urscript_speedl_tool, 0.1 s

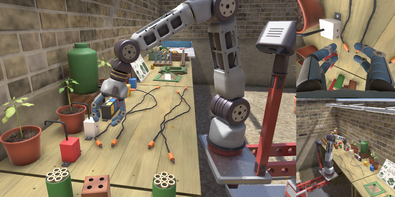R -153 318 700, -32 94 -12, 94 33 5, 43, tips 19 -29 146, 18 30 146, -18 30 146, -18 -30 146. Base. Camera 409, 0 33 95, 100 1 0

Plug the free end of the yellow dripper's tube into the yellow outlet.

speedl(in_tool([0.000, 0.000, 0.000, 0.00, 0.00, 0.00]), a=5)
rq_move(168)
set_thumb([0.000, 0.000, 0.000])
set_index([0.000, 0.000, 0.000])
set_middle([0.000, 0.000, 0.000])
set_ring([0.000, 0.000, 0.000])
set_base([0.000, 0.000, 0.00])
